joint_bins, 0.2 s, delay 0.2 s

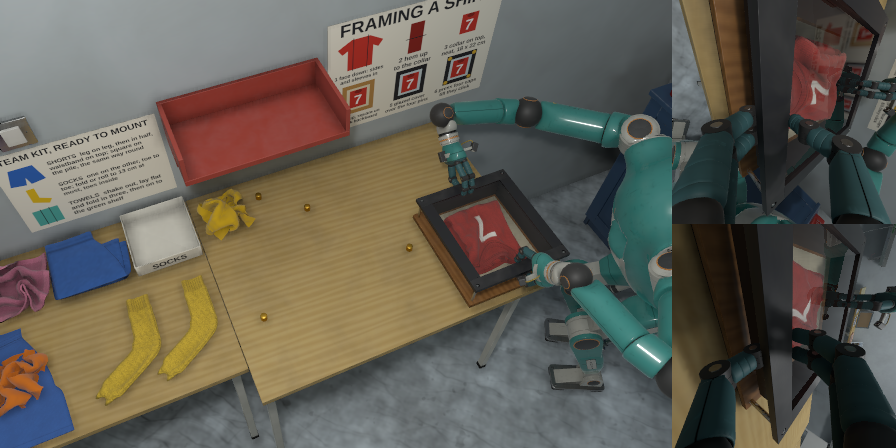R joints 102 49 -42 59 120 -100 -82, 585 -90 86, -38 68 -63, -33 53 78, 14, tips 0 -17 144, 12 15 145, -12 14 145. L joints 95 106 -56 140 -79 39 0, 440 156 92, 34 -59 -73, 35 -64 68, 13, tips 0 12 144, 12 -17 146, -12 -17 147. Torso joints 288. Base. Camera 860 1091 1491, 5 -59 -81, -99 -10 1

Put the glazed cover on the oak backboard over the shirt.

127 128 128 128 127 129 127 0 128 128 128 128 128 128 128 128 128 126 128 127 129 126 126 128 1 128 128 128 128 128 128 128 128 128 128 128 128 128
